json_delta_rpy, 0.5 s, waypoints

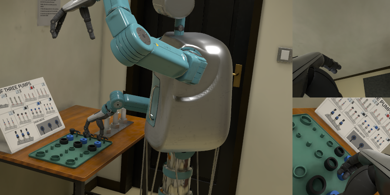R 356 -297 65, 0 0 -100, 87 -50 0, 48, tips 15 16 124, 21 79 126, 4 78 126. L 433 224 605, 0 0 -100, -100 0 0, 96, tips 15 12 123, 21 -106 124, 4 -106 125. Base. Camera 357 1535 761, -13 -96 -26, -99 11 7

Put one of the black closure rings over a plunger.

{"right": {"position": {"x": 8.3, "y": 26.5, "z": -21.3}, "rotation": {"roll": 0.2, "pitch": -0.1, "yaw": 0.1}, "grip": 0.49, "thumb": {"thumb_x": 0.1, "thumb_y": -0.1, "thumb_z": 0.0}, "index": {"index_x": 0.0, "index_y": 0.1, "index_z": 0.0}, "middle": {"middle_x": 0.0, "middle_y": 0.1, "middle_z": 0.0}}, "left": {"position": {"x": 0.1, "y": -0.4, "z": 0.1}}, "base": {"forward": -0.1, "left": -0.1, "turn_left": 0.0}}
